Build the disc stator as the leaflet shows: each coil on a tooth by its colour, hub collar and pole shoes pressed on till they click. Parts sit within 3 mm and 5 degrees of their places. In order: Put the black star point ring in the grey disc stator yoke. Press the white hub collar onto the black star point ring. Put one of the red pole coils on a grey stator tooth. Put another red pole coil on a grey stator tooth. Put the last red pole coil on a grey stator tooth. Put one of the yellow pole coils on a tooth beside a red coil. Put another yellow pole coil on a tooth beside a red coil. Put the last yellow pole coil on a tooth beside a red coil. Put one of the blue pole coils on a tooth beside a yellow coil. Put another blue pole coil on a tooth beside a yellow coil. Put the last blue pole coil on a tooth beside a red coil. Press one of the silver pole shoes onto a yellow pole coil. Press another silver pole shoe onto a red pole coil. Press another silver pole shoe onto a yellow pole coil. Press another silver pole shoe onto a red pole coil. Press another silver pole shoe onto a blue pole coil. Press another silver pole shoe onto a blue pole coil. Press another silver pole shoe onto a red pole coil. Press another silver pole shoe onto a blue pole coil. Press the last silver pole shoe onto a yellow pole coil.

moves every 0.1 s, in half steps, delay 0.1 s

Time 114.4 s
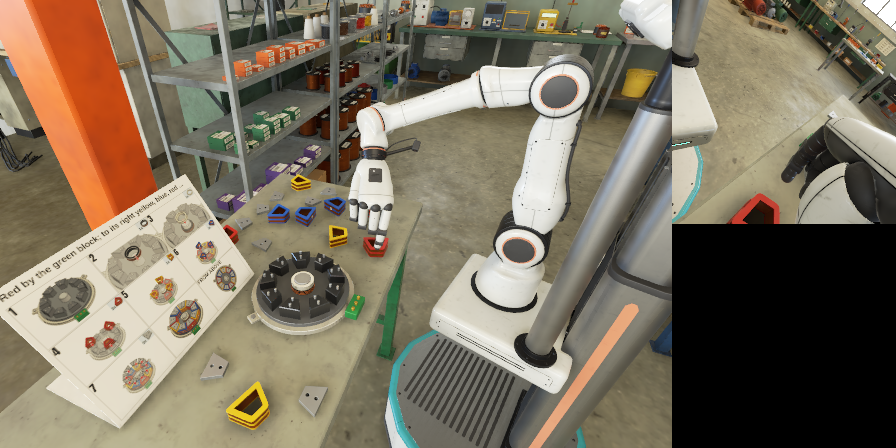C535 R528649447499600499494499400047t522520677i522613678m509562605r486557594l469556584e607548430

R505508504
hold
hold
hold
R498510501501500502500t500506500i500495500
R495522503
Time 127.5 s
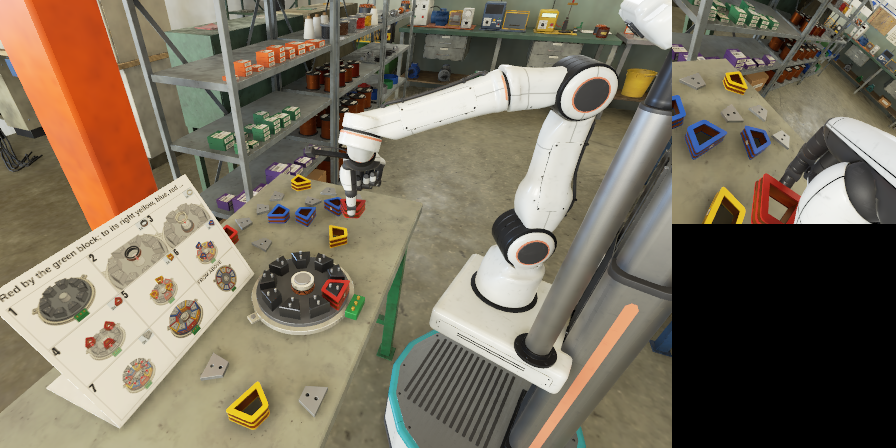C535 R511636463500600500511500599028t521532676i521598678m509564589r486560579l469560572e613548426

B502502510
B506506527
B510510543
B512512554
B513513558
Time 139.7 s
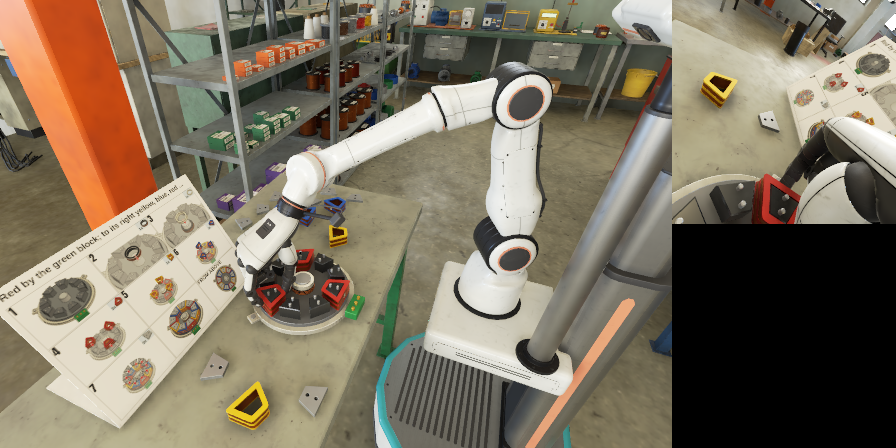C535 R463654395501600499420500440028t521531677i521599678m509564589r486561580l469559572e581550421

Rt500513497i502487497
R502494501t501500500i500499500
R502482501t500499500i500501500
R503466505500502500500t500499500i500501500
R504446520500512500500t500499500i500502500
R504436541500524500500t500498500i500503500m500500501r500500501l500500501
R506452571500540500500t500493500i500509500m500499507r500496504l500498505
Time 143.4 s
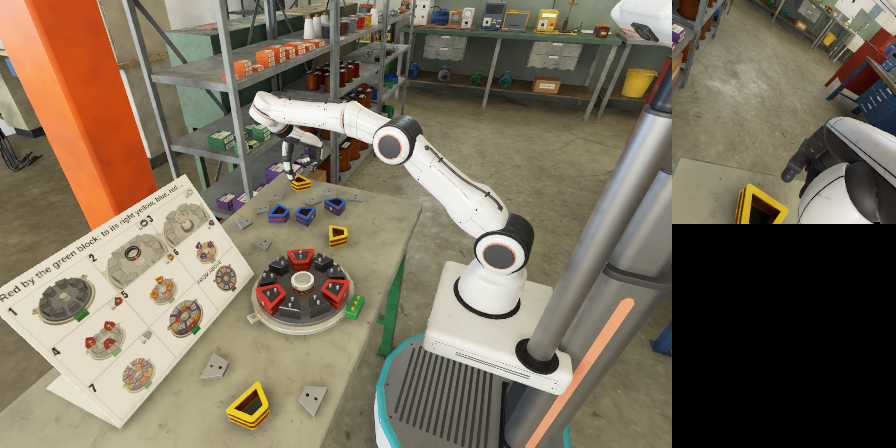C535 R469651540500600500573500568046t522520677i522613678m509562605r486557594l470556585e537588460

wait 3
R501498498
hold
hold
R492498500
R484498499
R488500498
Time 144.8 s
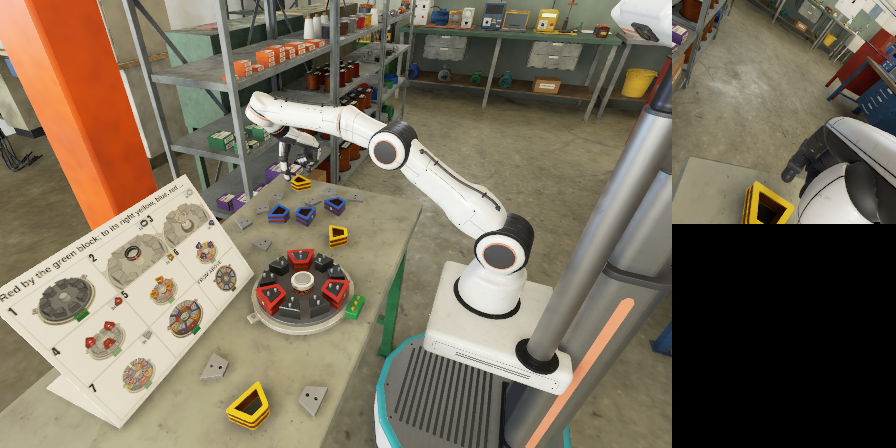C535 R466652540500600500573500568046t522520677i522612678m509562605r486557594l470556585e535591461

R501528498t500505500i500495500
R502522501t500504500i500494500
R502512499t500504500i500494500
R502504499t500504500i500494500
Rt499505500i499494500
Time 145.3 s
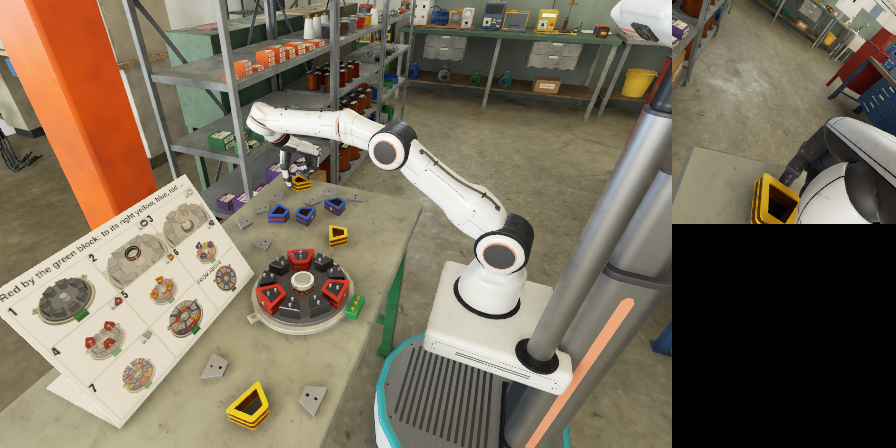C535 R466659539500600500573500568033t522528677i522603678m509562605r486557594l470556585e535591460

Rt499505500i499499500
Rt500501500i500497500
Rt501509498i501489497m500500498r500500498l501500498
Rt502518496i503479495m500500495r500500496l501500496
Rt502525494i503474493r500500496
R502496501m500500495r500500496l501501496
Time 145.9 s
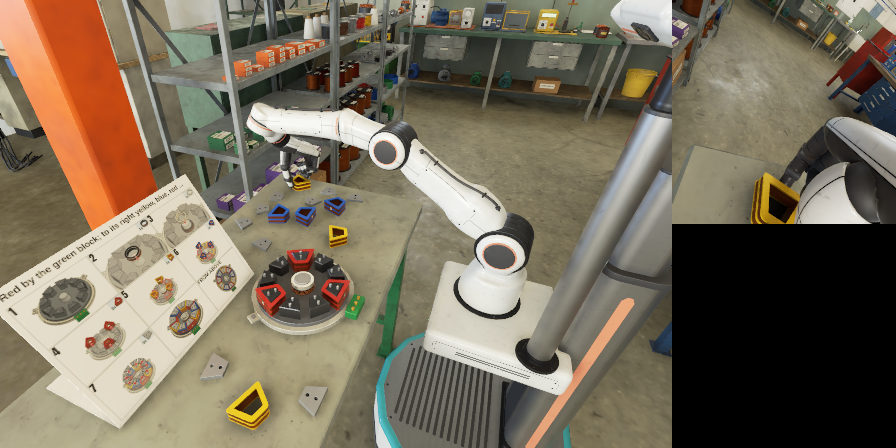C535 R466659539500600500573500568028t522532676i522599678m509562601r486557591l470556582e535591460

R502492499t502525494i503475493m500500496r500500496l501501496
R504482493m500500496r500500496
R506472481500502500500m500500496r500501496l500501497
R512464454500506500500m500500496r500501496l500501497
R519460424500508500500m500500496r499501496l500501497
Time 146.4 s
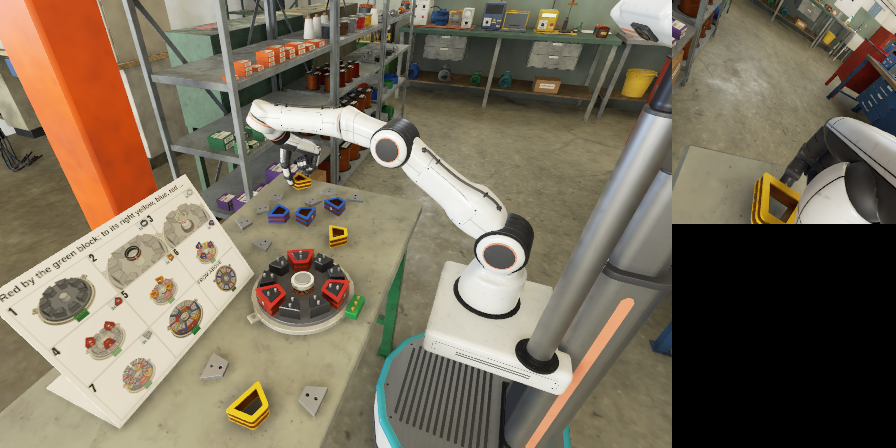C535 R467655535500600500574500567027t522532676i522599678m509562594r486558584l470558576e537587458

R528462402500510500500m500501496r499501496l500501497
R531468390500512500500
R531472384499512498500m500502498r500502498l500501498
R531474384499512498500
R532478382499514498500
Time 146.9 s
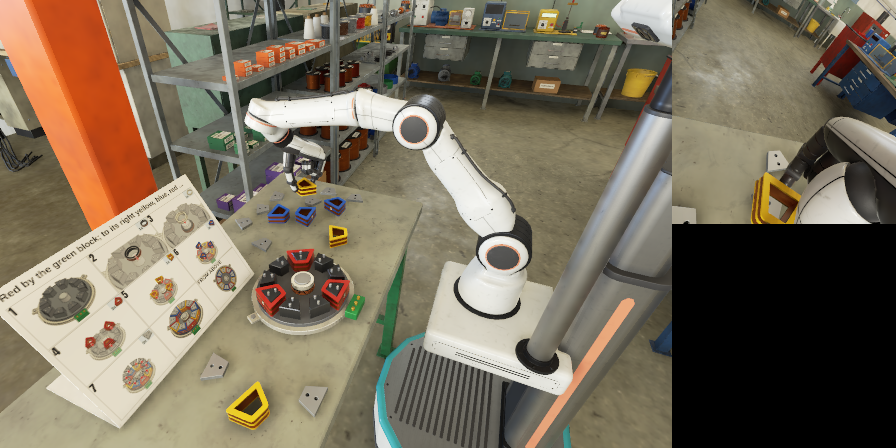C535 R475646505499600501581500559028t522532676i522599678m509564589r486560580l469559572e547568443

R534480383496514499500r499502499
R533482385496512499500
R533482385497512497500
R531484384497514497500
R531486384497514497500
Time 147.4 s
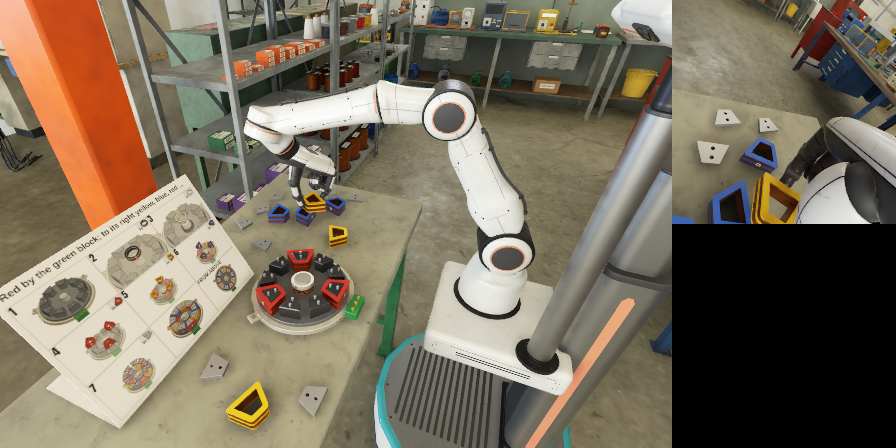C535 R483642476498600502587501550028t522532676i522599678m509564589r485561579l469559572e556560432

R531486384497512497500
R532488382496512499500
R532490382496514499500
R534492383496514499500
R534492383496512499500
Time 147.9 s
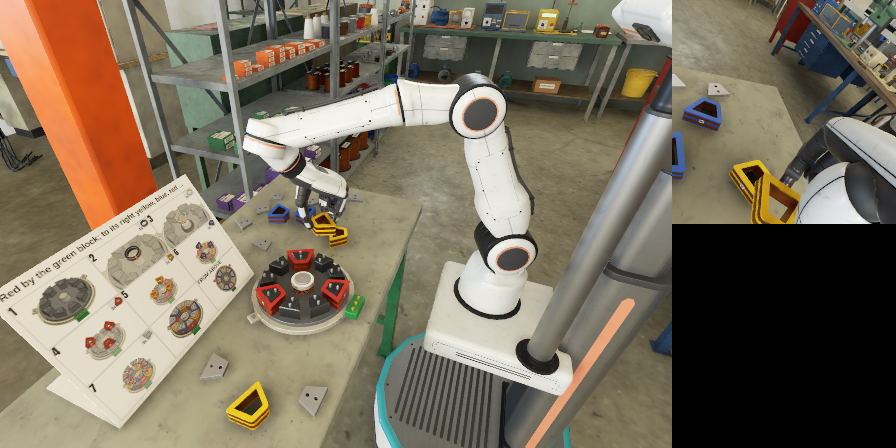C535 R491639444498600502592501539028t522532676i522599678m509564589r485561579l469559572e564555423

R533496385496512499500
R529500392497512497500
R524506407497512497500
R520510435496508499500
R513512464
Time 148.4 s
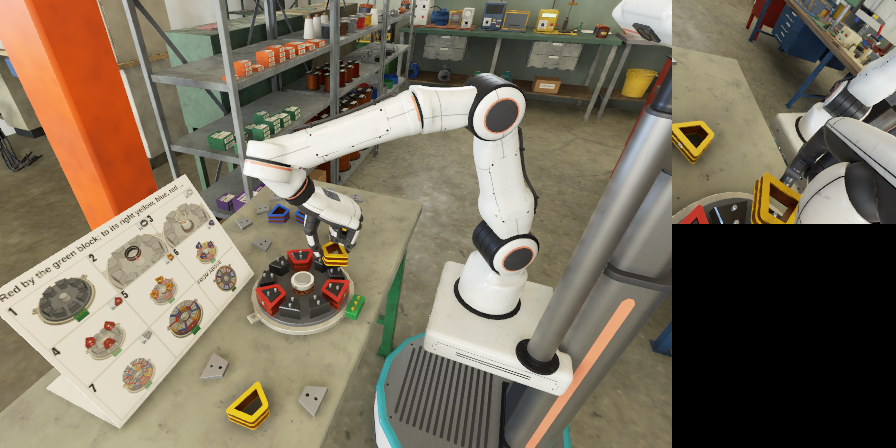C535 R499640416499600502596500529028t522532676i522599678m509564589r485561579l469559572e569554417

R507506485
R501500496498502499500
hold
R501498502
hold
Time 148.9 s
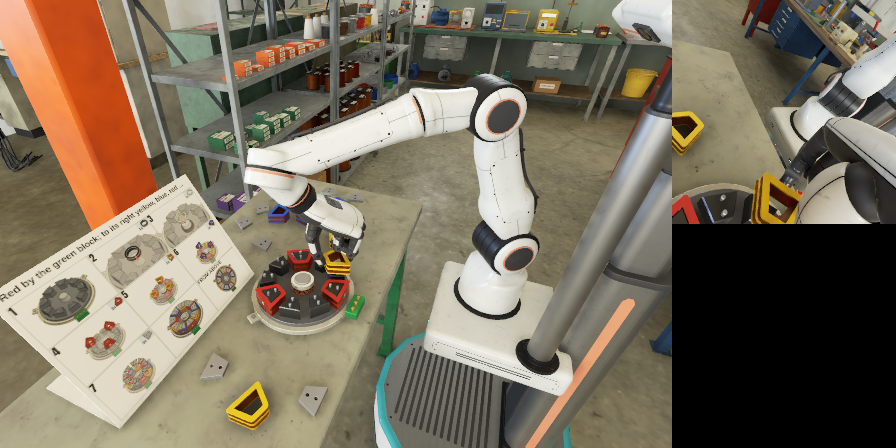C535 R499641413499600501596500528028t522532676i522599678m509564589r485561579l469559572e569554415

hold
R503498503
hold
R503498503
hold
hold
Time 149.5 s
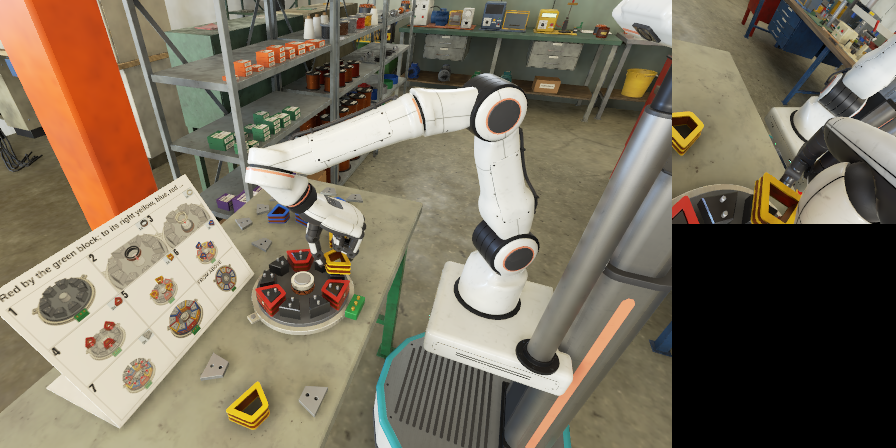C535 R500641413499600501596500528028t522532676i522599678m509564589r485561579l469559572e569554416

hold
R501504504498498499500
R498512508
R498516506
R501518502
R504518501
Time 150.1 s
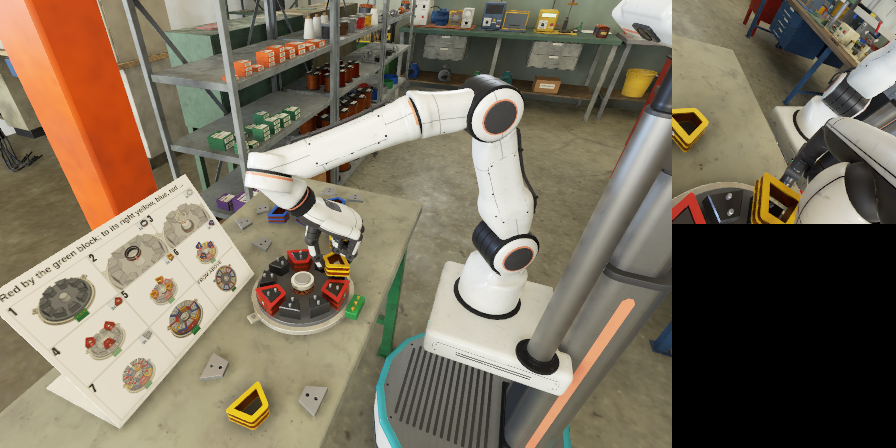C535 R499645414500600500596500528028t522532676i522599678m509564589r485561579l469559572e567554416

R502518501
R502522501
R502526501
R502524501
R502518501
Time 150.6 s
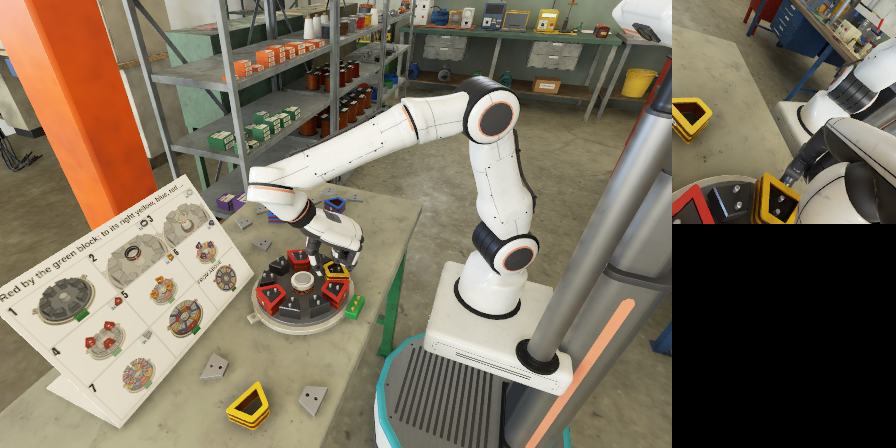C535 R499652414500600500596500528028t522532676i522599678m509564589r485561579l469559572e566555415

hold
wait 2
Rt501519496i502481496
R501494502t500506499i501493499
R503480503t500499500i500501500
R503464505i500501500
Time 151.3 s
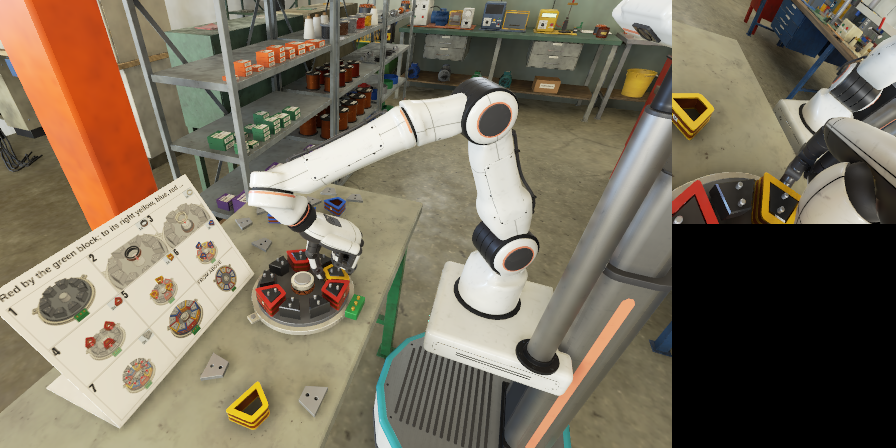C535 R499653414500600500596500529030t521531677i521600678m509564589r485561579l469559572e566555415

R504442522500504500500t500499500i500502500
R504430547500508500500t500498500
R508452584500514500500t500493500i500507500m500498506r500499502l500499502
R511486616501518498500t500490500i500511500m500499508r500497509l501497508
R511512629501520498500m500500508r500498506l501498506
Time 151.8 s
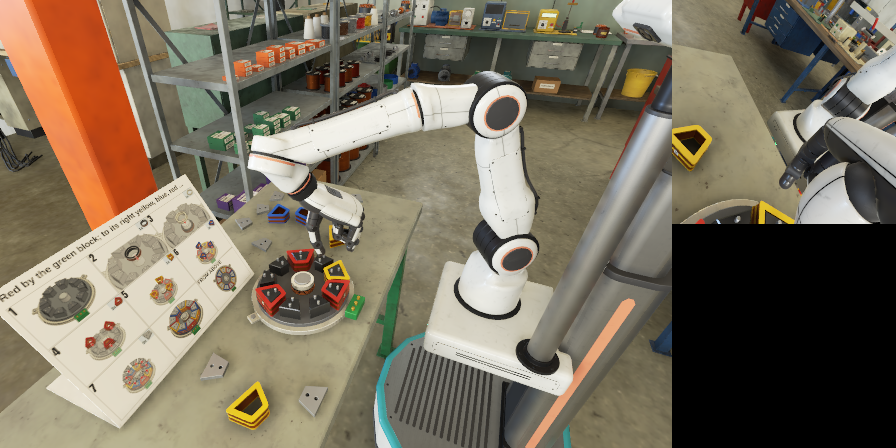C535 R500640424499600500597501523035t521528677i521604678m509564591r485561580l469559572e570553419

R511524627502520499500m500500508r501496506l501498508
R511534616502518499500m500499507r501497505l501499506
R511540602502516499500m500499506l501499504
R508538569502512501500r500500503l500500502
R504530535502506501500r499501502l500500501
